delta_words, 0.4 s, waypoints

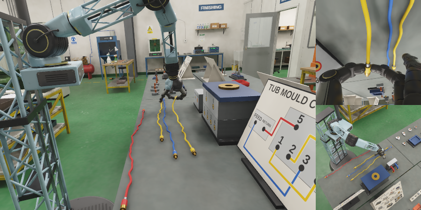R 103 378 1336, 9 91 41, -95 -5 31, 10, tips 0 -19 157, 30 101 174, 0 14 160, -30 94 177. Camera 457, -2 30 95, 100 5 0

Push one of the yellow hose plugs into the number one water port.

R right 1 up 3 near 54 cw 15 close 10t500521487i500494503m500466474r500500500
